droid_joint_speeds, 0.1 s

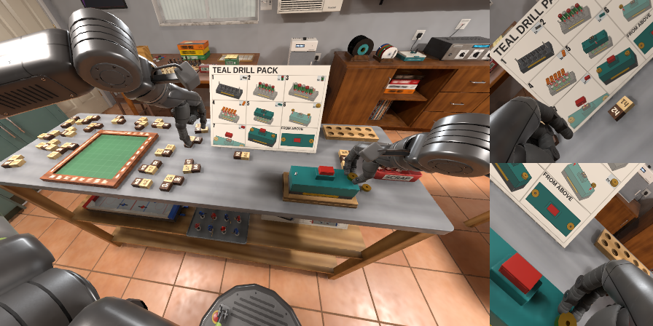R joints 125 50 -116 119 73 -55 58, 490 -158 57, -1 0 -100, 95 31 0, 16, tips 15 31 124, 24 61 125, 6 62 126, -10 42 56, -22 42 51. L joints 150 67 -116 127 89 -77 58, 420 261 171, 0 0 -100, -100 0 0, 39, tips 15 -9 124, 15 -83 125, 7 -43 74, -10 -40 66, -22 -39 60. Torso joints 213. Base. Head 18 40. Camera 133 27 418, 64 24 -73, 31 -95 -4

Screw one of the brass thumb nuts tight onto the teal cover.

[-0.06, -0.55, 0.10, -0.06, -0.06, -1.16, 1.89, 0.99, 0.000, 0.000, 0.000, -0.005, -0.008, -0.009, 0.000, 0.000, 0.000, -0.009, 0.007, -0.008, 0.000, 0.000, 0.000, 0.00, -0.01, 0.00, 0.00, 0.00, 0.00, 0.00, 0.59, 0.000, 0.000, 0.000, 0.000, 0.000, 0.000, 0.000, 0.000, 0.000, 0.000, 0.000, 0.000, 0.000, 0.000, 0.000, 0.000, 0.000, 0.000, 0.00, 0.00, 0.00]
